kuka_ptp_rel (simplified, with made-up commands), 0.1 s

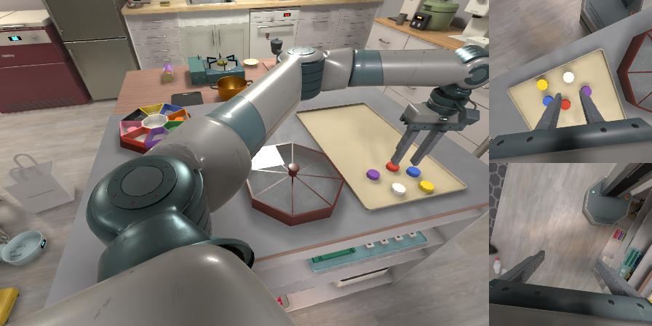R joints -13 124 28 118 -55 85 -141, 438 -395 294, 0 0 -100, 0 100 0, 128. L joints 90 36 -84 76 89 -96 101, 714 269 95, -1 0 -100, -87 49 1, 45. Torso joints 646. Base. Head 62 44. Camera 94 72 537, 33 63 -70, 88 -47 0

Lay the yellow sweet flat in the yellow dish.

L: PTP_REL {A1 -0.53, A2 -2.98, A3 -0.01, A4 -4.43, A5 -0.58, A6 0.60, A7 -1.35}
